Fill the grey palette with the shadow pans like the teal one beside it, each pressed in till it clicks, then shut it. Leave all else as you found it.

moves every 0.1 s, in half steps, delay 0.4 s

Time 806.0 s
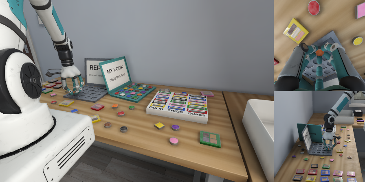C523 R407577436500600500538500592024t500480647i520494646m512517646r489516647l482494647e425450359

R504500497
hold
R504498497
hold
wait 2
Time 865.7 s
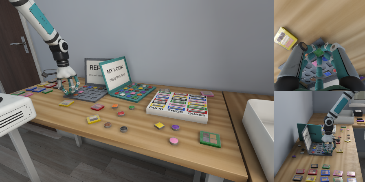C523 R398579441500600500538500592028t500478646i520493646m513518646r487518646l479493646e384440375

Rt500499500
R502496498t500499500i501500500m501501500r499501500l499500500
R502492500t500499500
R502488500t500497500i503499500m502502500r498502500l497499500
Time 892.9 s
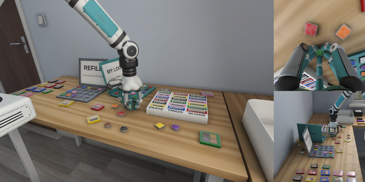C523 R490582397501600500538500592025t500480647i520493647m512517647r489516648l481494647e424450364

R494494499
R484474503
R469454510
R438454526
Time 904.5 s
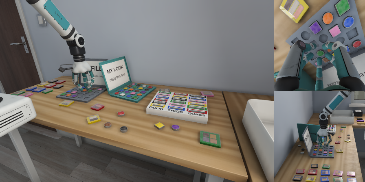C523 R424573439500600500538500593039t500472647i525492647m516522647r484522646l474492646e392440372

R591500415
R596500418498498498500
R601500423
R602500427498498500500
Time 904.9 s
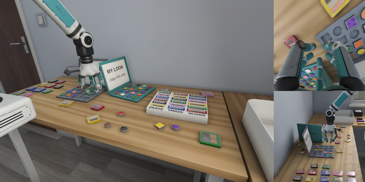C523 R442572419500600501536499593039t500472647i526492647m516522647r484522646l474492646e396438363

R602498429
R604498427500498498500
R604500429
R604500429498498498500
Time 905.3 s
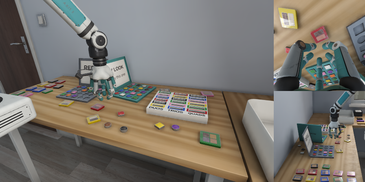C523 R463572403499600500535500594039t500472647i526492647m516523647r484522646l474492646e403439359

R604500429498496498500
R602500429
R602500429
R602498429
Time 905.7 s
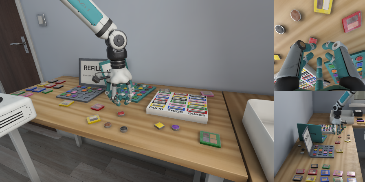C523 R485572387499600500534500594039t500472647i526492647m516523647r484522646l474492646e414443356

R600498429500498498500
R599500432
R592512437
R579524446
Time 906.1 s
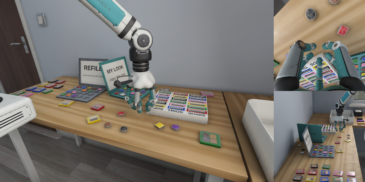C523 R507572372499600500533500595039t500472647i526492647m516523647r484522646l474492646e427450352

R554532463500498498500
R528530478
R511516492
R502504498
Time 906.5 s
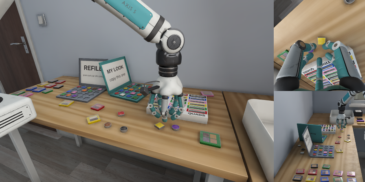C523 R527575359499600500532500595039t500472647i526492647m516523647r484522646l474492646e440460348

hold
hold
hold
hold
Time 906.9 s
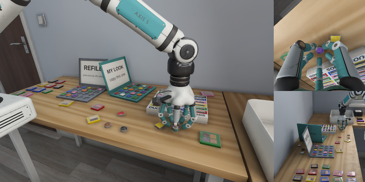C523 R531579356500600500531500595039t500472647i526492647m516523647r484522646l474492646e444464347

R496496501
hold
R496498501
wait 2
R498504500t500502500i498501500m499498500r501499500l501500500
R496512501t500505500i495502500m497495500r502496500l504501500
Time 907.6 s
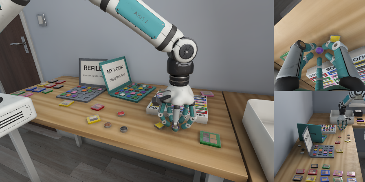C523 R531579356500600500531500595039t500472647i526492647m516523647r484522646l474492646e444464347

R496518501t500505500
R498518500t500505500i495501500m497495500r503496500l505502500
Rt500505500i495501500m497495500r503496500l505502500
R498506498t500505500i495501500m497496500r503496500l505502500
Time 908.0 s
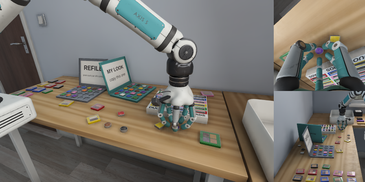C523 R531581356500600500531500595035t500474647i524492647m515521647r485521647l475492647e444464347

Ri495502500r503496500l505502500
Rt500503498i497501498m498497498r502498498l503501498
Rt500505497i493502496m495494496r504494496l507502496
hold
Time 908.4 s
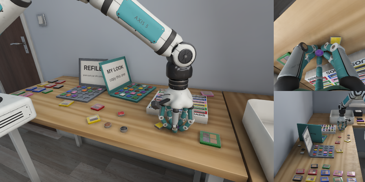C523 R531582356500600500531500595025t500480647i519494647m512516647r487517647l480494647e445465347

R498500498i494502497
R494494501
R483480505
R466464515
R439452530
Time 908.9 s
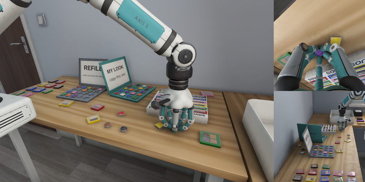C523 R531582356500600500531500595024t500480647i518494646m512516647r488517647l481494647e445465347

R415452545500502500500
R404464560
R404482570
R403494576500502502500
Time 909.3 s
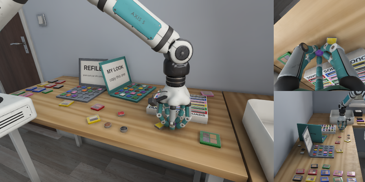C523 R526578359500600500531500595024t500480647i518494646m512516647r488516647l481494647e438458348

R403498576
R403498576
R403498576
R403498576500502502500
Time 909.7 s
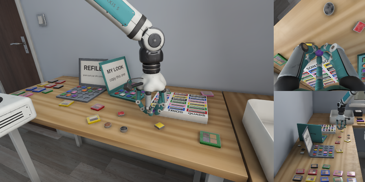C523 R506572372501600500532500595024t500480647i518494646m512516647r488516647l481494647e424448353

R403498576
R405498576502502500500
R404500574
R402500574500502502500
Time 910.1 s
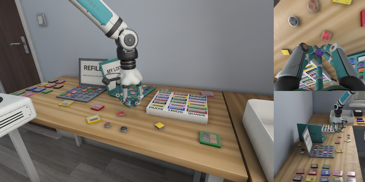C523 R485572389500600500533500594024t500480647i518494646m512516647r488516647l481494647e413442358

R403498576500502502500
R405498576
R405498576502502502500
R405498576
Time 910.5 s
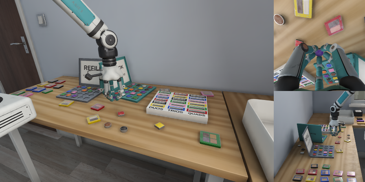C523 R464572405501600500534500594024t500480647i518494646m512516647r488516647l481494647e403439361

R405498576
R405498576500502502500
R405500576
R405500578
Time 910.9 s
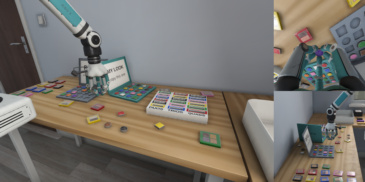C523 R443572422501600500536500593024t500480647i518494646m512516647r488516647l481494647e396439365

R409502577502502502500
R420512573
R436524568
R459528553
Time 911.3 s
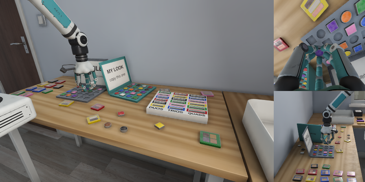C523 R423572438501600499537500593024t500480647i518494646m512516647r488516647l481494647e390440372

R480528534
R495516515
R501504504
hold
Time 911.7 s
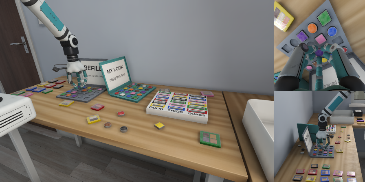C523 R407576453500600500538500593024t500480647i518494646m512516647r488516647l481494647e387444382

hold
hold
hold
R506498497
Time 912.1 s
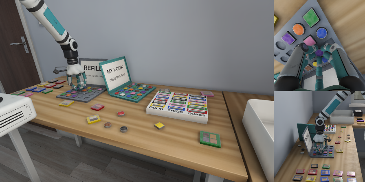C523 R405579456500600500538500593024t500480647i518494646m512516647r488516647l481494647e388446385

hold
hold
hold
R499502496t500503499i496501498m497495498r503496498l505502498
R499506496t500501499i499500499m499498499r501499499l502501499
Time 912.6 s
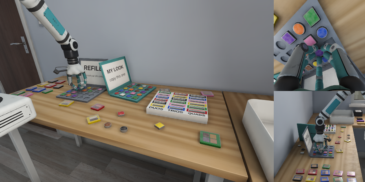C523 R406579456500600500538500593024t500480647i518494646m512516647r488516647l481494647e388446385

R499504496t500499500i501500500m500501500r500501500l499500500
Rm500501500r499501500
R502496498t500499500m500501500l499500500
R502492498t500499500i501500500m501501500r499501500
R502488498t500497500i503499500m502502500r498502500l497499500
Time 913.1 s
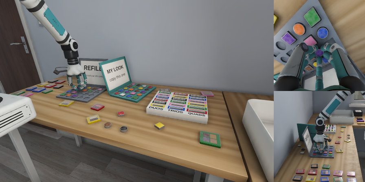C523 R405580456500600500538500593025t500480647i519494647m512516647r488517647l480494647e388446385

R503484495t500494500i506498500m504505500r496505500l494498500
R514478479r497504500l495498500
R528472458500502500500
R553472437500506500500i502499500
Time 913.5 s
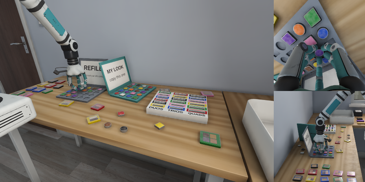C523 R405579456500600500538500593028t500478647i520494647m513518647r487518647l479494647e388445384

R574478422500510500500
R586488418498512500500
R590494419498514500500
R593498421500516498500
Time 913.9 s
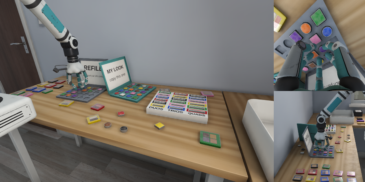C523 R410574450500600501539499592039t500473647i526492647m516522647r484522647l474492647e389442377

R594498420500516498500
R594500420498514498500
R594500420498514498500
R593500421500514498500
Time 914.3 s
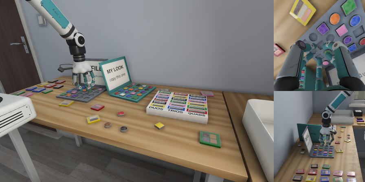C523 R428572433499600500547500588039t500473647i526492647m517522647r484522647l474492647e393439368

R593498421500516500500
R595498422500516500500
R594500420500514498500
R593500421498514498500
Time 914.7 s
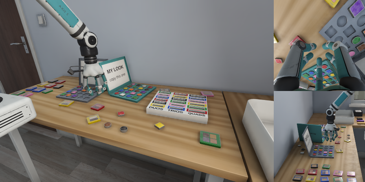C523 R448572416500600500556500583039t500473647i526492647m517522647r484522647l474492647e399439362

R593498421498514498500
R595498422500514498500
R593498423500516498500
R593500421498516498500
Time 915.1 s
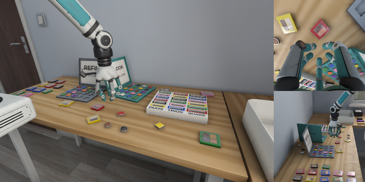C523 R468572400499600501565500576039t500473647i526492647m517522647r484522647l474492647e407440358

R593500421498514498500
R591500423500514498500
R589502425500514498500
R583514433500512498500
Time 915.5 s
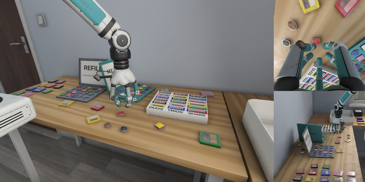C523 R488572383499600501573500568039t500473647i526492647m517522647r484522647l474492647e417444354

R573526445500508498500
R550530464
R531526482498502498500
R513514493
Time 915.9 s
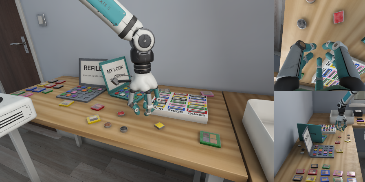C523 R508573367500600500580500560039t500473647i526492647m517522647r484523647l474492647e429451350

R502504498
hold
hold
hold
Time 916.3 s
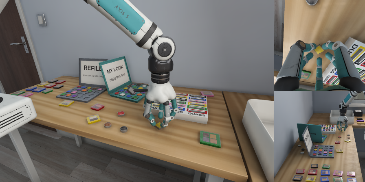C523 R518579360500600500582500558039t500473647i526492647m517522647r484523647l474492647e436456349

hold
R496498501
R494498501
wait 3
R498506502t500504500i497501500m497497500r502497500l504501500
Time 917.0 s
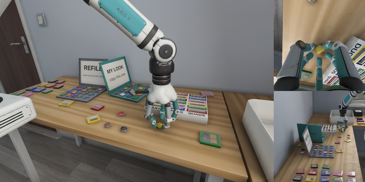C523 R518579360500600500582500558039t500473647i526492647m517522647r484523647l474492647e436456349

R498514502t500505500i495502500m496495500r503496500l506502500
R500518502t500506500r503496500
R500518500t500505500i495502500m496495500r503495500l506502500
Rt500501500i495501500r503495500l503501500
R496508499t500500499i495501499m499499499r500500499l501500499
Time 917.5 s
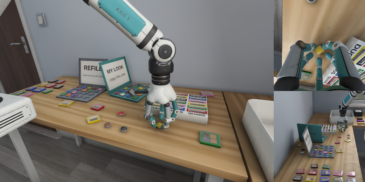C523 R517580360500600500582500558036t500475647i525492647m515521647r484521647l475492647e437457349

R496510499500500502500t500504498i497501498m497496498r502497498l505501498
Rt500508497i494502497m495493496r505493496l509503496
hold
R496506499t500506498r504493497
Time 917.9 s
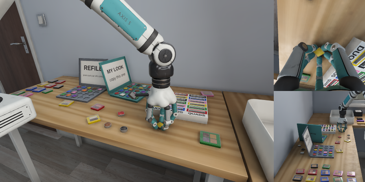C523 R518582361501600500582500558029t500477648i520493647m513518648r487518648l479493648e438458349

R496502499i494501497
R496494501
R493472503
R484450511500498500500
R454448535500492500500
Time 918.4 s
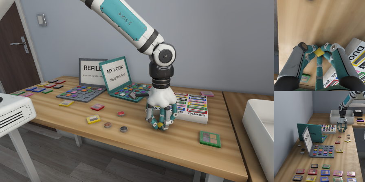C523 R518582360500600500582500558027t500478647i520494647m512518647r488518647l480494647e438458349

R424462560500488500500
R407480575500484500500
R401494578500484500500
R402498580502484500500
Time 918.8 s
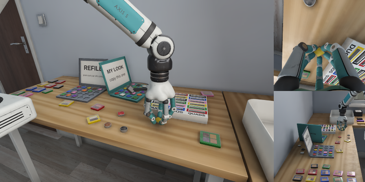C523 R513575364500600500580500560027t500478647i520494647m512517647r488518647l480494647e432453350

R400498581502482500500
R399498579500482502500
R399498579500484502500i494502497m496493497r502493497
R402498580500484502500
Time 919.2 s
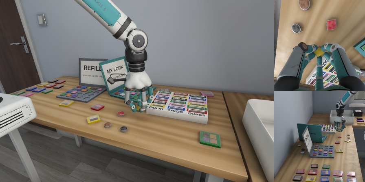C523 R493573381501600500573500569027t500478647i520494647m512517647r488518647l480494647e419445355

R402498580502484502500
R402500580502482502500
R399500579500482502500
R402498580500484502500
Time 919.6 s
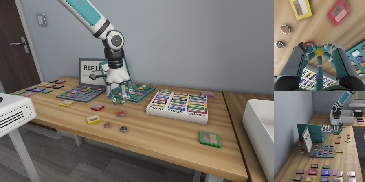C523 R471572398500600499564500577027t500478647i520494647m512517647r487518647l480494647e408441359

R402498580502484500500
R402498580502482502500
R402500580500482502500
R407506577500484502500
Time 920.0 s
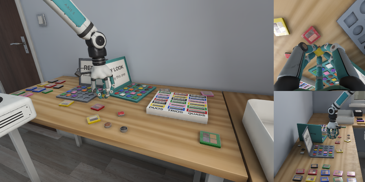C523 R450572415500600499553500585027t500478647i520494647m512517647r487518647l480494647e399439363

R416514569502486502500
R444524548502490502500t500507497i494501497m497493497
R472530526
R491522508
